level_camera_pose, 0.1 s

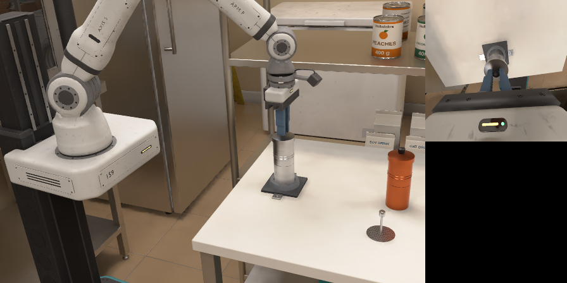R 138 520 1159, -1 100 0, -50 0 -87, 14. Camera 689, -4 42 91, 100 8 0
R534630540499600500450500413014

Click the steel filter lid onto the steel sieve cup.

R534631540499600500450500413000
